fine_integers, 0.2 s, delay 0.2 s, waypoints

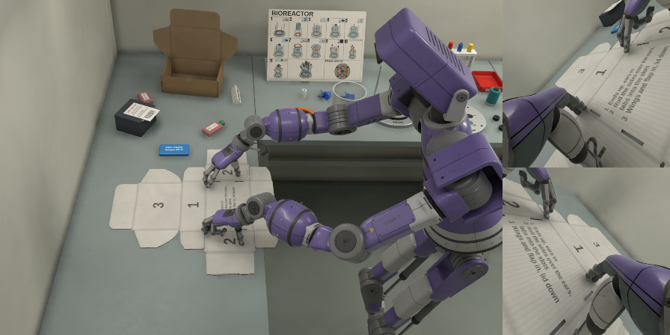R 622 -276 815, 8 -5 -100, 90 44 6, 96, tips 11 -14 122, 23 106 124, 6 106 125, -10 40 67. L 617 -16 817, 8 4 -100, -91 40 -6, 96, tips 17 12 123, 23 -106 124, 6 -106 125, -9 -40 66. Base. Camera 624 1122 2137, -5 -74 -67, -100 3 4
62232,-27566,81539,16149,25820,97,9600,1140,-1373,12207,2326,10555,12429,589,10632,12533,-956,4037,6658,61718,-1579,81661,-16720,25574,-219,9600,1673,1177,12326,2324,-10559,12427,596,-10624,12529,-950,-4023,6585,0,0,0

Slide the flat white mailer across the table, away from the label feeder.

59355,-23476,81539,16194,25817,257,9600,2054,-1009,12410,2262,10564,12424,544,10632,12533,-1049,4065,6781,58872,3511,81661,-16690,25542,-259,9600,1373,1277,12226,2257,-10571,12422,550,-10625,12529,-957,-4011,6671,-31,8,-5
